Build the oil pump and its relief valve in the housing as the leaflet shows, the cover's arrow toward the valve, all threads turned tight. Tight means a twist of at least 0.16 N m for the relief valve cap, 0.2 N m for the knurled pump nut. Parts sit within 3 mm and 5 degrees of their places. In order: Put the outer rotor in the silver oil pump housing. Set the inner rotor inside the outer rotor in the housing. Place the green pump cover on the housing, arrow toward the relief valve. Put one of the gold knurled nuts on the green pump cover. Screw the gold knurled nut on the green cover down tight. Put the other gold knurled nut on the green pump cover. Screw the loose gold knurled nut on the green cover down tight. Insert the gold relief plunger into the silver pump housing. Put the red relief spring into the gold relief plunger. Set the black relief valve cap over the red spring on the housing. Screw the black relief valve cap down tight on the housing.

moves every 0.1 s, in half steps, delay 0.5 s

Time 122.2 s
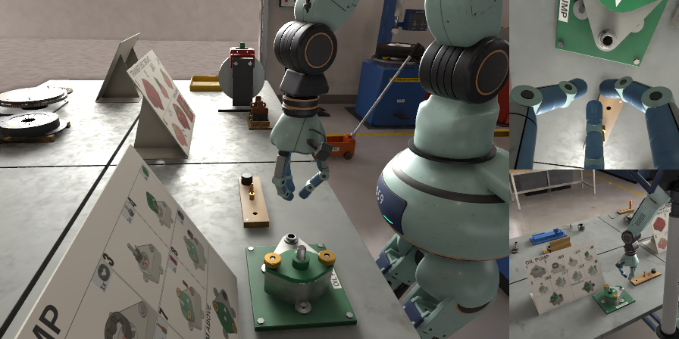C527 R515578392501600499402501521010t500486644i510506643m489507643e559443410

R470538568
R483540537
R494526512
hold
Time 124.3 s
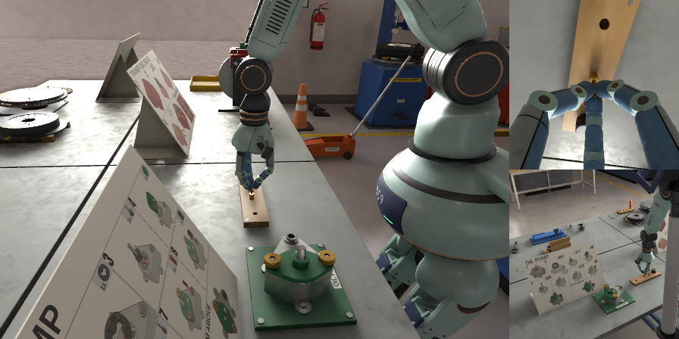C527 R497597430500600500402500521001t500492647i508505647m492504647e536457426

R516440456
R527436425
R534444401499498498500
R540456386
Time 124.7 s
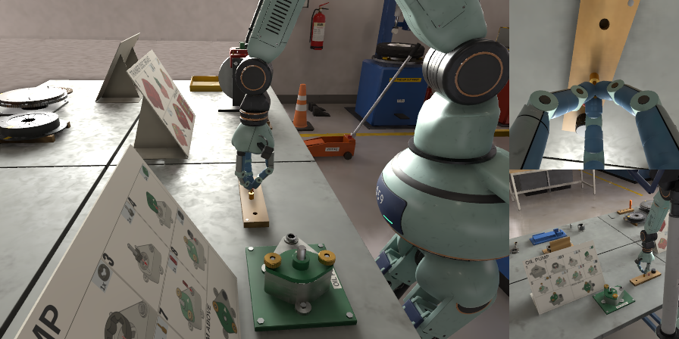C527 R497596430500600500402500521000t500493647i507504647m492504647e538456426

R541470381499498498500
R542480380499496498500
R540492384
R538502393
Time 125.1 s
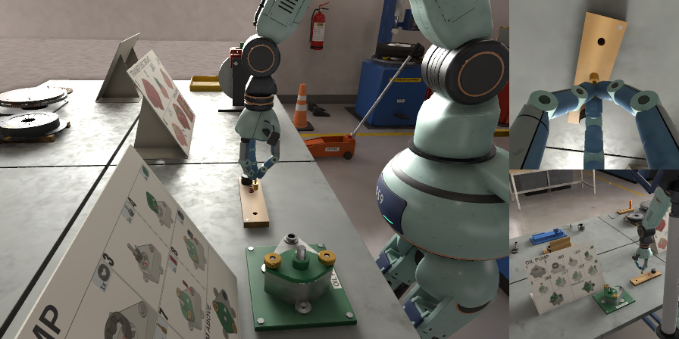C527 R501583418499600500402499521000t500493646i507504647m492504647e550447419

R527516425
R514526460497498500500
R505520483
hold
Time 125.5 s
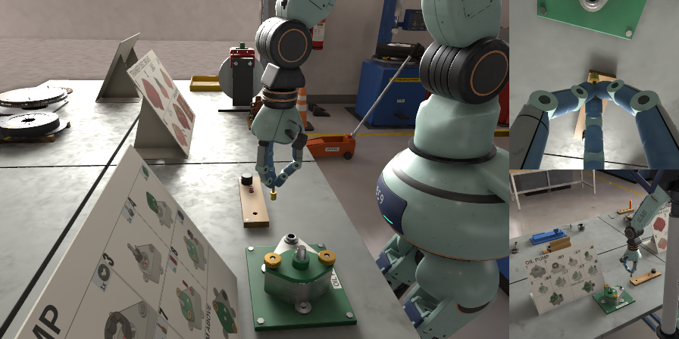C527 R509577395500600501402500519000t500493646i507504647m492504647e556444413

hold
hold
R502506496510500503500
R504510492521500507500
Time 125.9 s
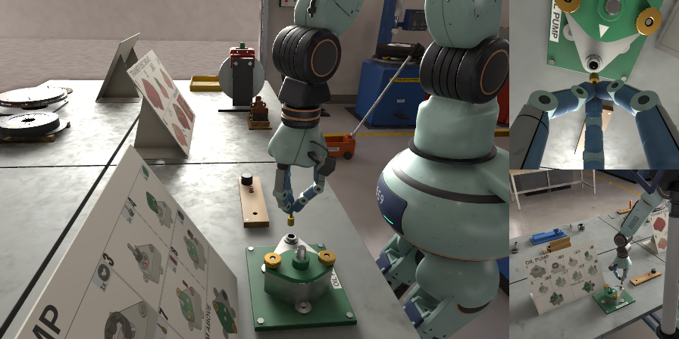C527 R515580379500600500402500518000t500493646i507504647m492504647e556446405

R504508489523500510500t500508496m512495493
R504508489523500510500
R504508492522500508500
R502510493518500506500
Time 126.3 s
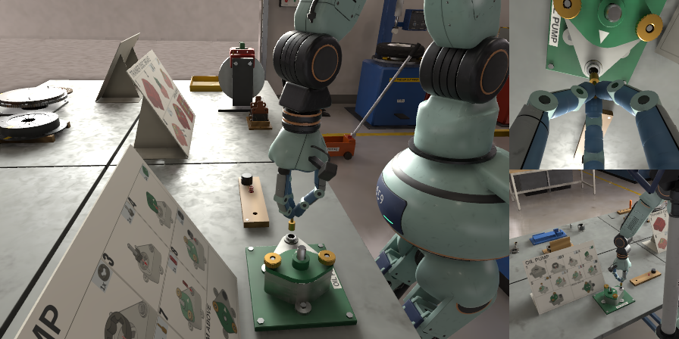C527 R515581378500600500402500518000t500493646i507504647m492504647e555446405

R501510494
R502508499503500500500
R503504498
R503502495
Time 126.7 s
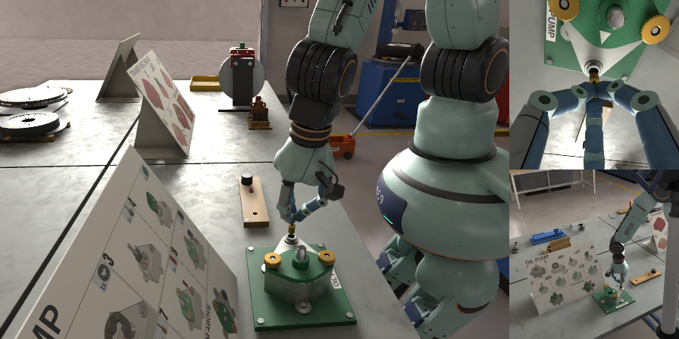C527 R516583377494599516402492517000t500493647i507504647m493504647e555448398

R501502494497500500500
R499502498490500497500
R498500507482500494500
R498500514474500490500
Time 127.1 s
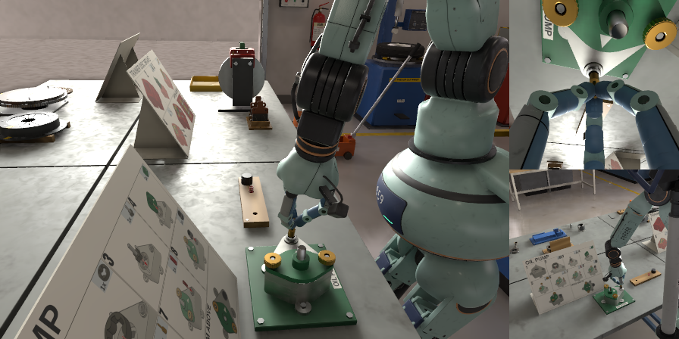C527 R516585376492597524402487517000t500493647i507504647m493504647e553451394

R497502515471500490500
R494502515475500492500i487495493
R495502509485500494500
R497502505
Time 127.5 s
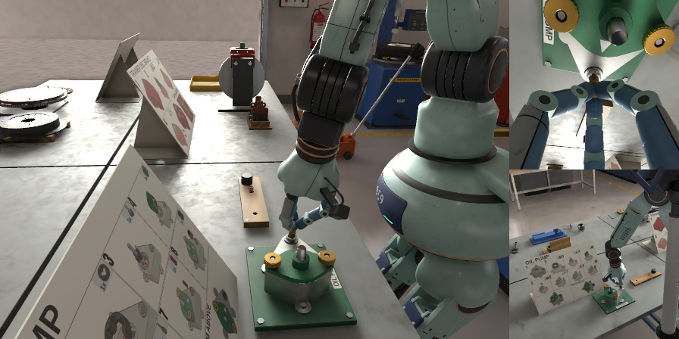C527 R517585375493598520402490517000t500493647i508504647m493504646e553450396

hold
R500502500m511493493
hold
R500500500
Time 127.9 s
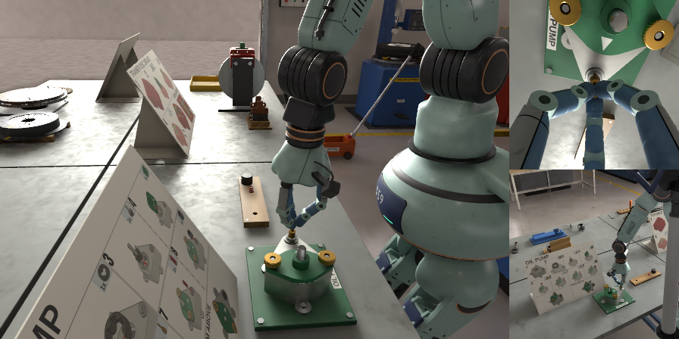C527 R516586378500600501402500518000t500493647i508504647m493505646e552448403

R500502500
R502512499
R502522499
R500526500
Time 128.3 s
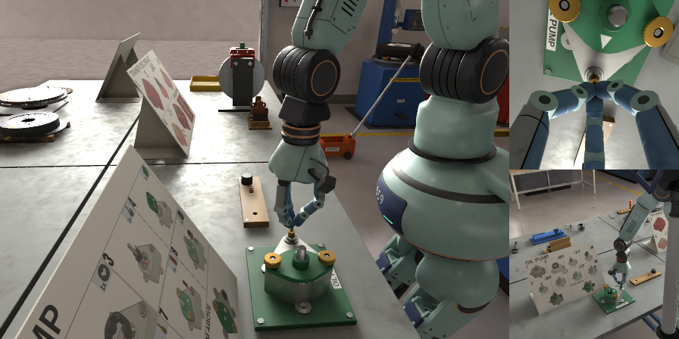C527 R516586378500600500402500518000t500493647i508504647m493505646e552449403

R500524500t500506497i490496494m508495495
R500514500t500502499i497499498m503498498
Rt500499500i501501500m499500500
Rt500497500i503501500m498501500
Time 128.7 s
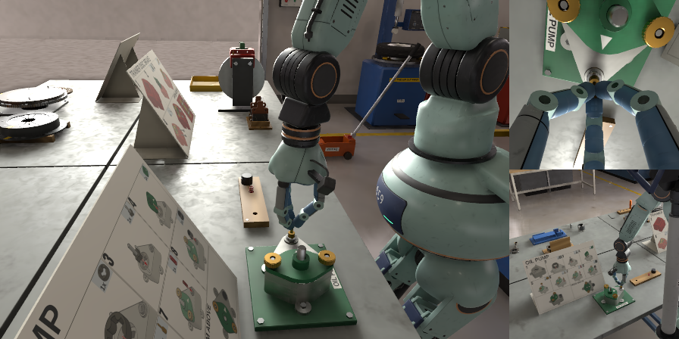C527 R516588378500600500402500518000t500493647i508504647m493504646e550450401

Rt500495500i504502500m496502500
Rt500489500i508505500m491505500
Rt500492500i506504500m493504500
Ri504502500m496502500
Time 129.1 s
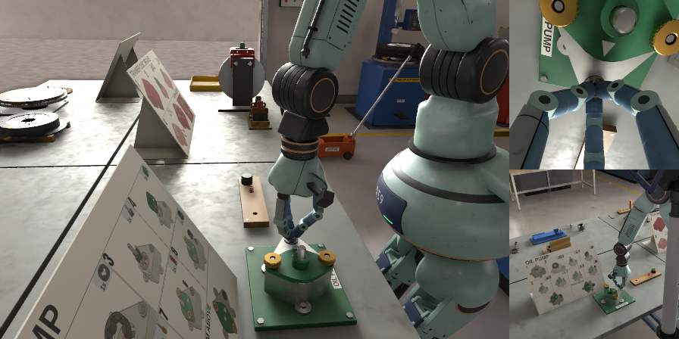C527 R516592378501600500402501518001t500493647i508505647m492505647e548452400

hold
hold
hold
hold
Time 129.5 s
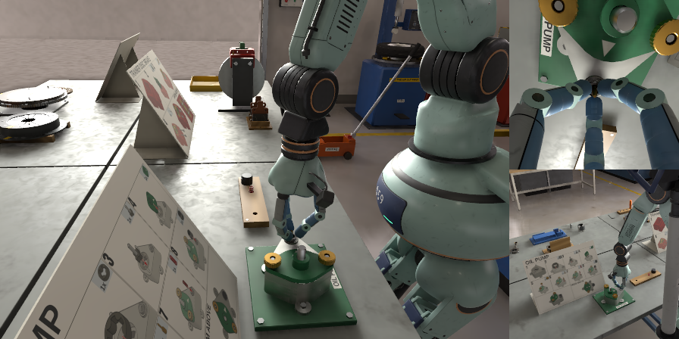C527 R516592378500600500402500518016t500484647i514508647m486508647e548452400

R498482504500496500500
R497466512500490500500t500497500i502502500m497502500
R488466540500478500500
R478478571500466500500i502501500
R470490598500460500500
R466498609501460502500
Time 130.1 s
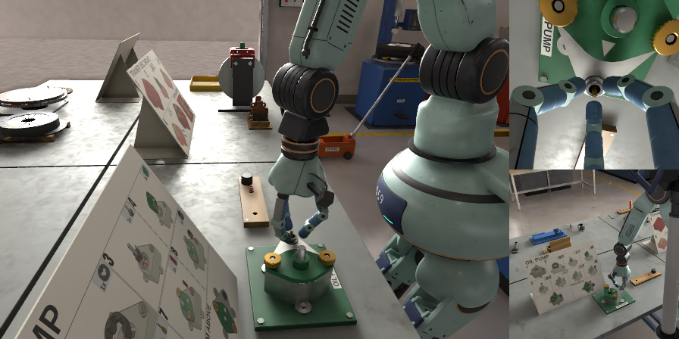C527 R516592378500600500402500518021t500482647i516509647m484509647e548452400

R464504613503460500500
R466510614503460500500
R464516615503460500500
R464522613503460500500
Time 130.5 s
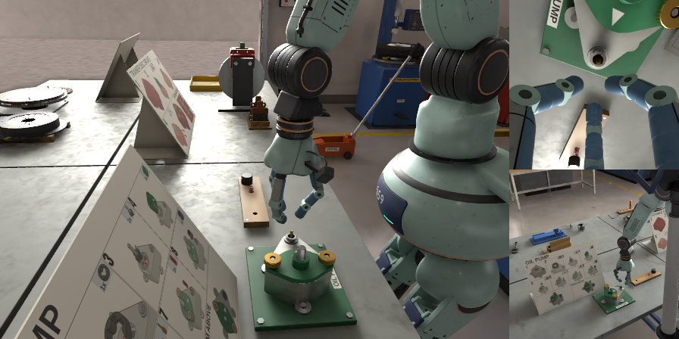C527 R512585389500600499400500498027t500479647i518511647m481511647e551447410

R468528605503460500500
R472536596503460500500
R480540565503470500500
R489540534503480500500
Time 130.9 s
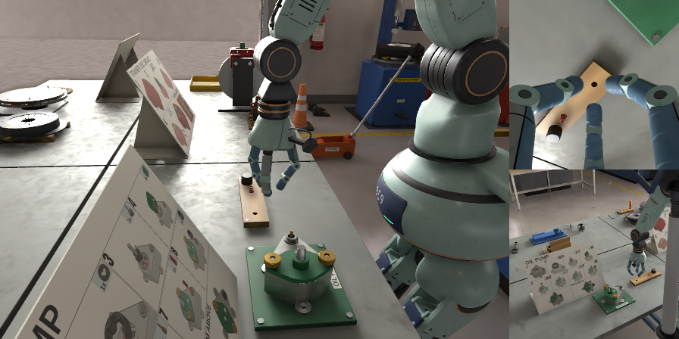C527 R505587414500600499405500468027t500479647i519511647m481511647e547449421

R496524511501490502500
R498508501
hold
hold
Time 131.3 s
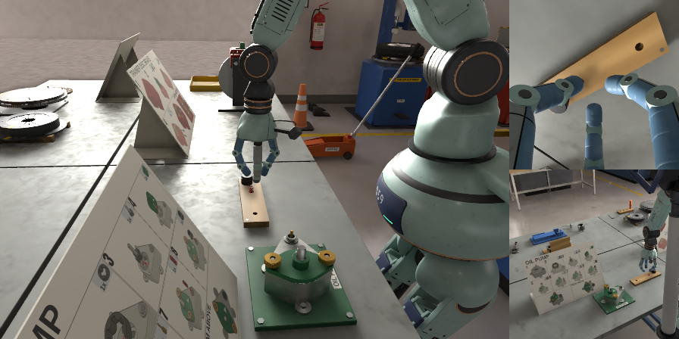C527 R498593436500600499419500442027t500479647i519511647m481511647e538456430

R498514501502500499500
R500526503t500507500i494497500m505497500
R500530503t500503499i498499499m502499499
R501526502t500505498i493496497m507496497
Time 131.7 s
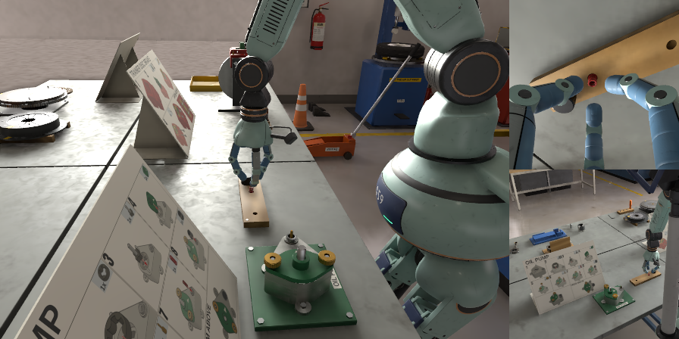C527 R497598438500600500423500436027t500479647i519511647m481511647e536458431

R500516500t500505500i495497500m504498500
Rt500503501i497498501m502499501
Rt500503501i498499501m502499501
Rt500503500i497498500m504498500
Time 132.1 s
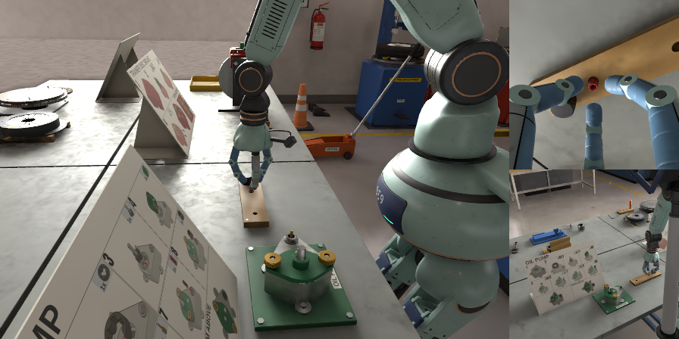C527 R497601439501600500423501436021t500482647i516509647m483510647e533461432

Rt500501500i499499500m501500500
Rt500504498i495497497m504498498
Rt500507496i491495494m508495495
Ri491495495
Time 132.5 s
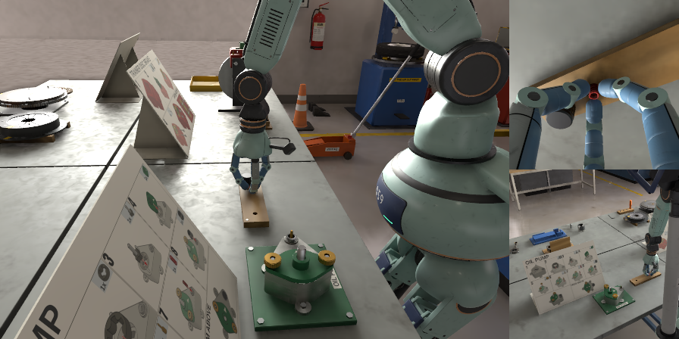C527 R497604439500600500423501436012t500487647i512507647m487508646e531462432

Rm509495495
R500494500
R500484500t500506497i492496496m509495495
R500478500
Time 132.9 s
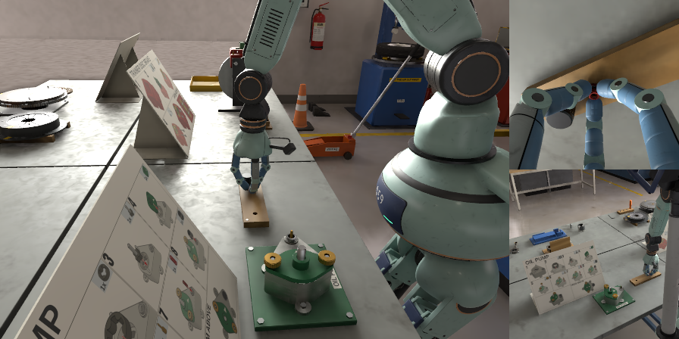C527 R497604439500600500423501436008t500489647i510506646m489507646e531462432

R500474500m509494495
R500466500i491496495
R502460496t500507497m510494495
R509448473
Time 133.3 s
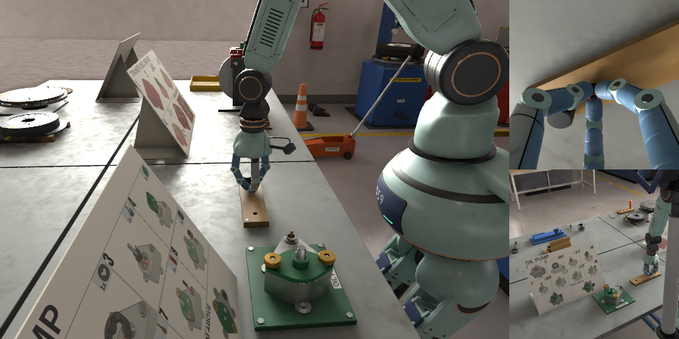C527 R497603439501600500423501436006t500490646i509505646m489506646e533461432

R515438445500502500500
R524444417500504500500
R532454393499504498500
R536466385499504498500
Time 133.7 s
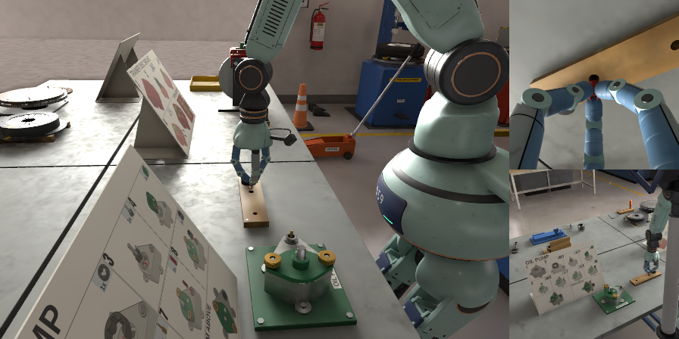C527 R497596439500600500423500436006t500490646i509505645m489506646e538456431

R536474382499504498500
R535484380497504500500
R535490377497504500500
R536500385499504498500
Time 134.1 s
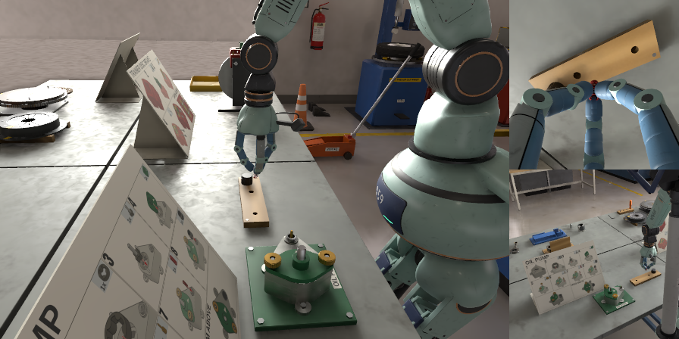C527 R500585427500600501422500438006t500490646i509505645m489506646e547449424

R531510398499504498500
R521522427
R512528460497502500500
R505520483
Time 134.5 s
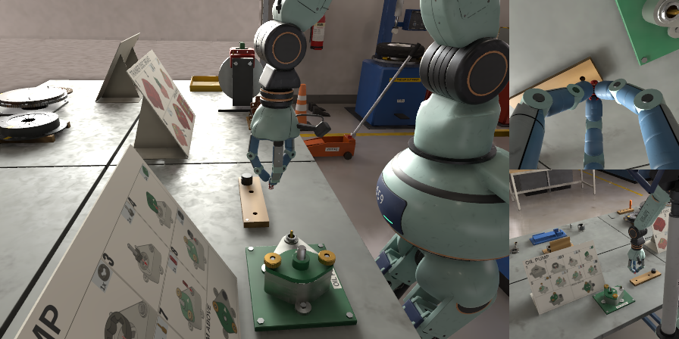C527 R509579398500600501420501440006t500490646i509505645m489506646e556444412

R502508496
R500502500497500500500
hold
hold
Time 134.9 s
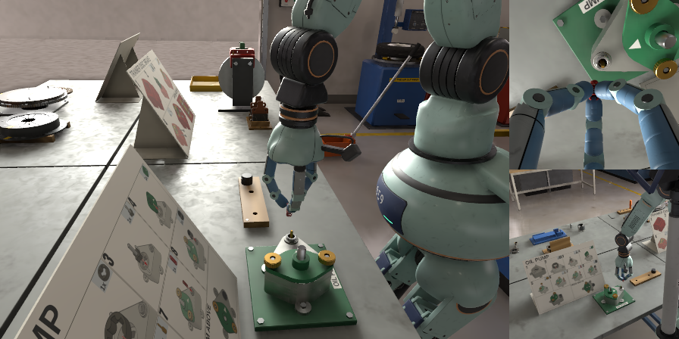C527 R515582379500600502418501442006t500490646i509505645m489506646e554447404

R503508498502500503500
R505514496506500508500i491497496m511494494
R505514496506500511500
R504512499504500512500
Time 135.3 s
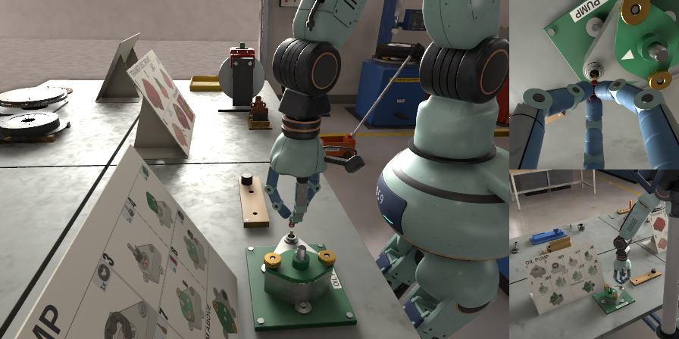C527 R515583378500600500418501443006t500490646i509505645m489506646e554447404

R504514499506500513500
R503512498504500512500
R503510498503500508500
R502508499
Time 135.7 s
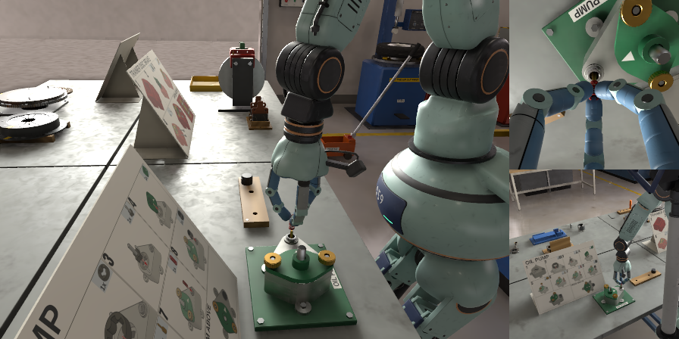C527 R516585378498600502418499443006t500490646i509505646m489506646e553448402

R502504499
R502502499
R502502499498500497500
R500502500497500492500
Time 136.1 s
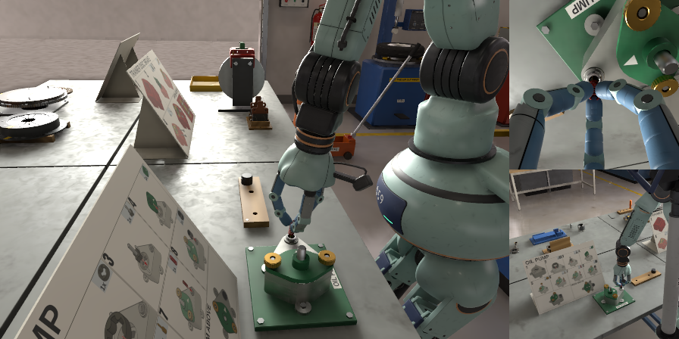C527 R516588378488599506418494442006t500490646i509505646m489506646e553449399

R495500504496500488500
R494502505493500485500t499505497i493497496m509495494
R494504502494500487500t499503498i495498497m508495495
R494504502495500491500t499503498
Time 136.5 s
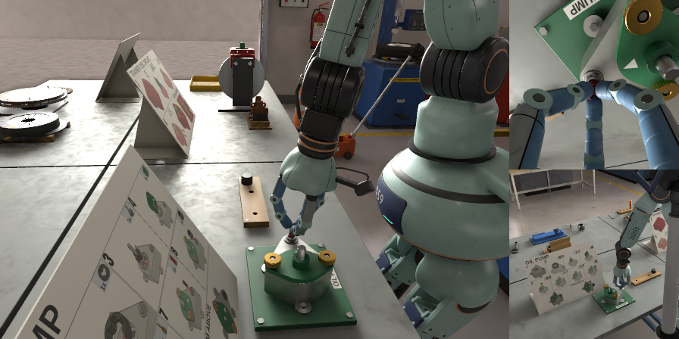C527 R517589377488599507418494443006t500490646i509505646m489506646e553449399

Rm508496496
R500500500499500498500t499504498
hold
hold
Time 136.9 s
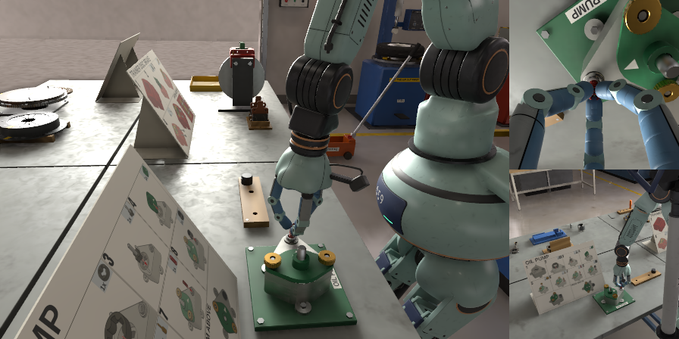C527 R516589378497600502418499443006t500490646i509505646m489506646e550450400

R500508500
R500516500t500503499i496498498m506497497
R500512500t500501499i499499499m502499499
R500504500t500499500i501501500m499501500
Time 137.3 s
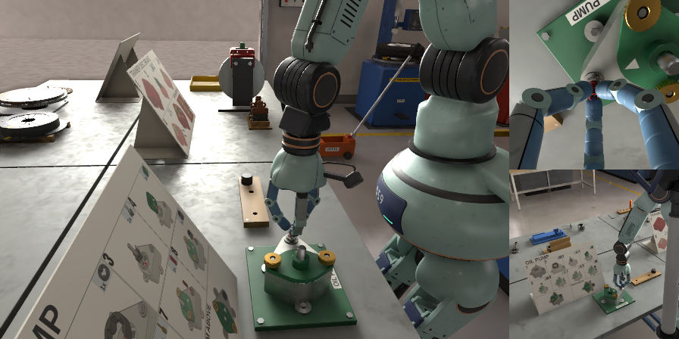C527 R516590378500600501418501443006t500489646i509505646m489506645e549451401

Rt500497500i503502500m497502500
Rt500495500i504503500m496502500
Rt500494500i506504500m495503500
Rt500495501m497502501
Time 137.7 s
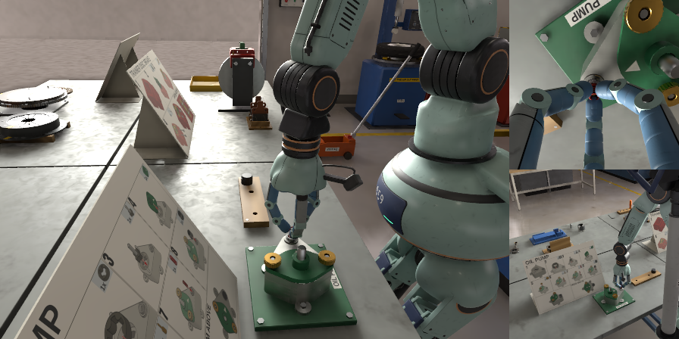C527 R516592378500600501418501443007t500489646i509505646m489506646e548452400

Ri503502501
hold
Rt500499500
hold
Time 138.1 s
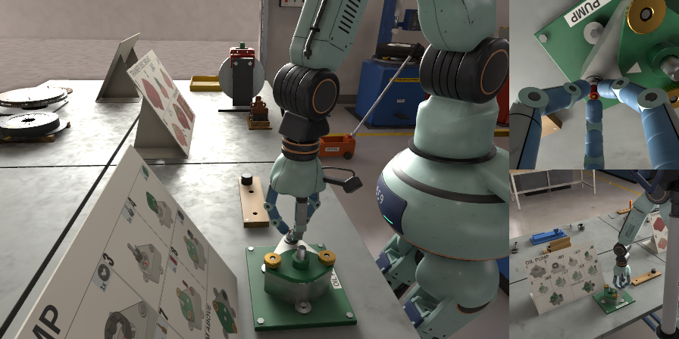C527 R516592378500600501418501443013t500486646i512507646m487508646e548452400

hold
R500482503500496500500
R496464511500492500500t500494500i505503500m495503500
R487464538500486500500t500488500i510506500m489506500
R478474569500478500500
R472484594500472500500
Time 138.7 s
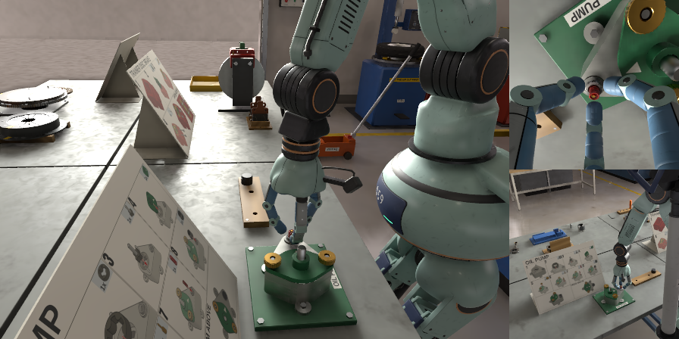C527 R516592378500600501418501443023t500481647i517510647m483510647e548452400

R468492607502472499500
R466498611502474499500
R464502613501474502500i501500500
R466506614501472502500
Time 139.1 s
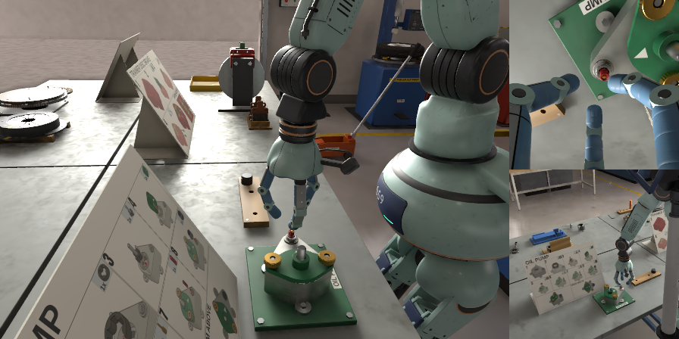C527 R513585386500600500425500434042t500471647i524514647m475514647e552448406

R467510613503474500500
R466514611503474500500
R465518610502472499500
R468524605502472499500
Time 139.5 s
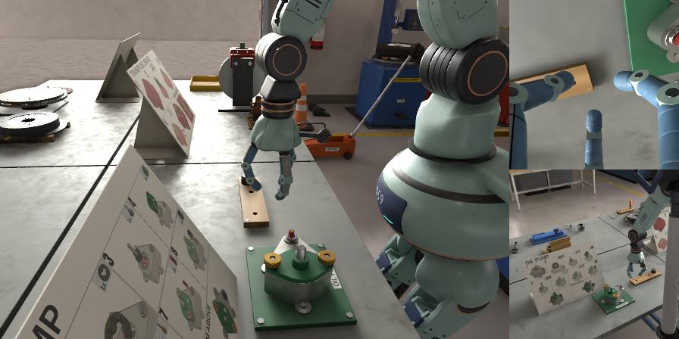C527 R506584410500600499440500420047t500469647i527516647m473516647e550447417

R474532592503474500500
R482536561503480500500
R491536530503486500500
R496524511
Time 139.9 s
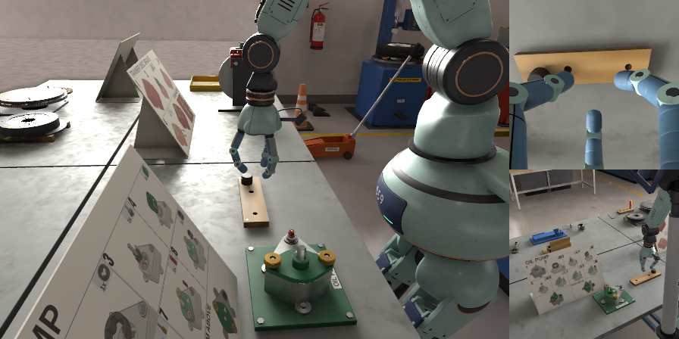C527 R498587434500600499459499409047t500469647i527516647m473516647e544451428

R500508503501498502500
R500500500
hold
R499502498
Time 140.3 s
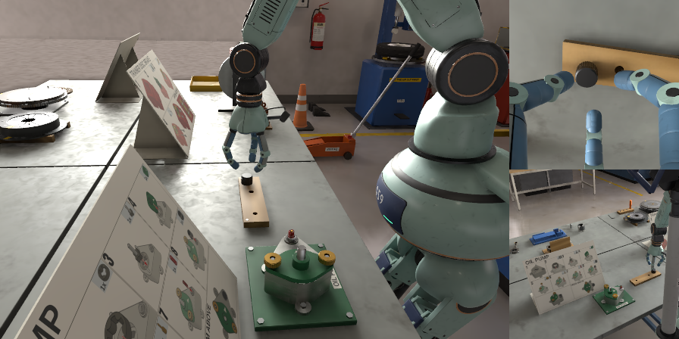C527 R494594449501600500473500404047t500469647i527516647m473516647e537457436

R500512500
R500522503
R498526504
R497524502t500506500i494497500m505497500
R498522501t500512500i489494500m510494500
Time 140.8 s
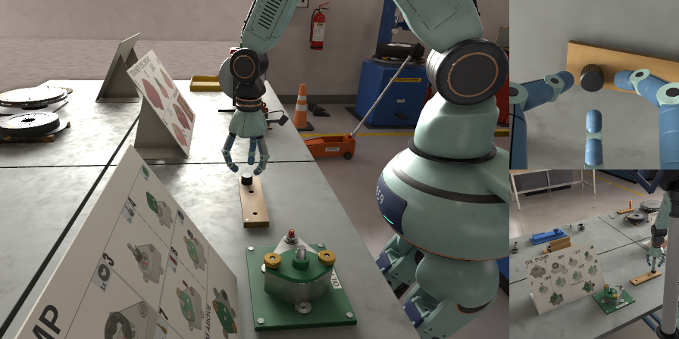C527 R494595449500600500474500403047t500469647i527516647m473516647e536458436

R500520500t500506500i495497500m505497500
R500512500t500504499i494496498m506496498
R500504500t500503500i497498500m504498500
Rt500505499i494497498m505497498
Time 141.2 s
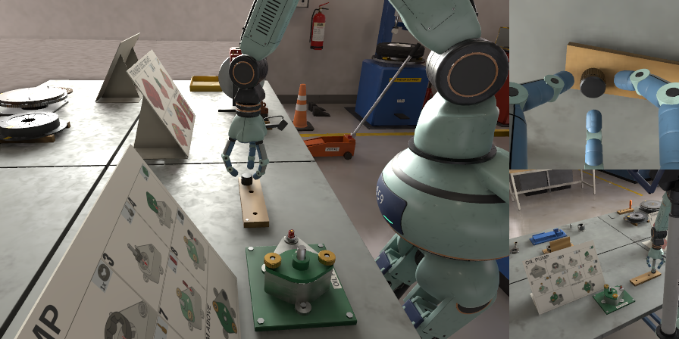C527 R494600449500600500474500403047t500469647i527515647m473516647e533461437

Rt500508497i489494495m510495496
Rt500510495i486492493m513493493
Rt500510495
hold
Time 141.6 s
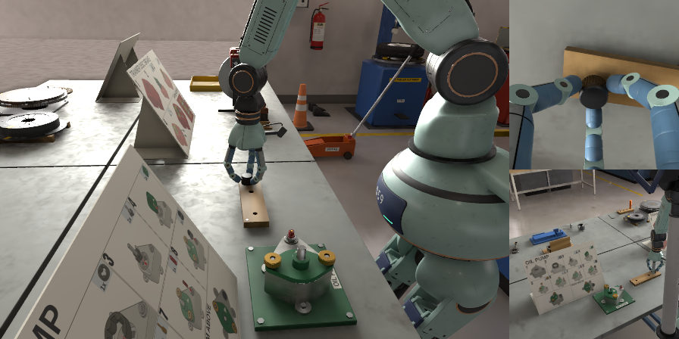C527 R494603450500600500474500403028t500478646i519511646m481511646e531463438

Ri487492493m513493494
R500496500t500510496
R500480497500492500500i486492492m513492493
R503460488500480500500m514492493
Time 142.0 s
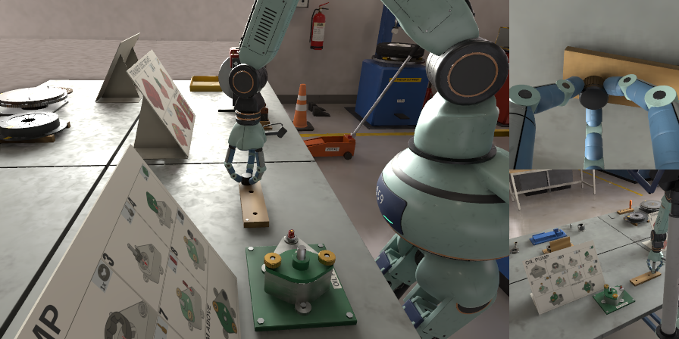C527 R494603450500600500474500403023t500480646i517510646m483510646e531463438

R511442463500458500500t500511495
R519438434500438500500
R527444409500428500500
R530456397502426499500
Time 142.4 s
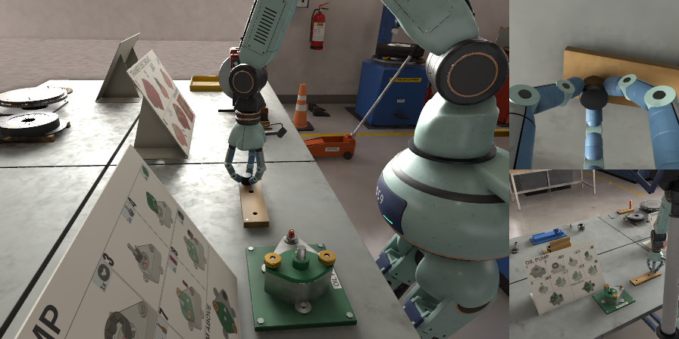C527 R494603450500600500475500403023t500480646i516510646m483510646e532462437

R531464388500424497500
R533472387499424498500
R534480386499424498500
R536484385499424498500
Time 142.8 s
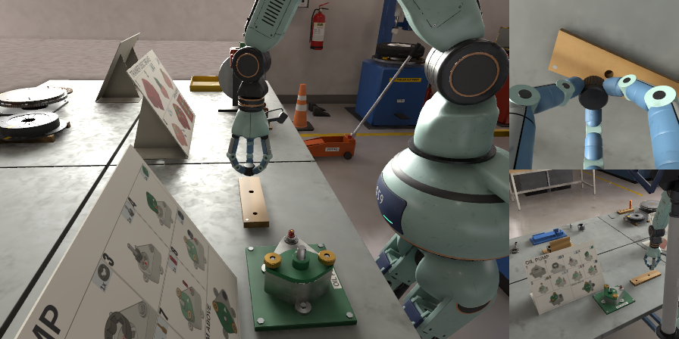C527 R497590439499600500511500401023t500480646i516510645m483509645e543452429

R535490383498422497500
R535496383498420497500
R531506391497420500500i487491493
R528514406497422500500
